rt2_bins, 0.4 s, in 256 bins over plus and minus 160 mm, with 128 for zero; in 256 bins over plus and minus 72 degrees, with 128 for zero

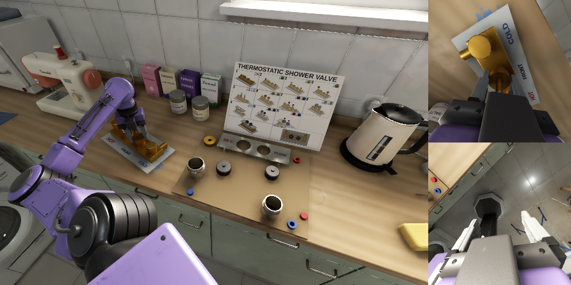R 354 -234 268, 0 0 -100, 0 -100 0, 94. L 255 666 73, 0 0 -100, -90 44 0, 44. Base. Head 47 46. Camera 105 60 604, 47 51 -72, 74 -68 0

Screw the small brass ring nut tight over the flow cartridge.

0 128 128 128 128 128 128 0 128 128 128 128 128 50 164 128 128 128 128 128
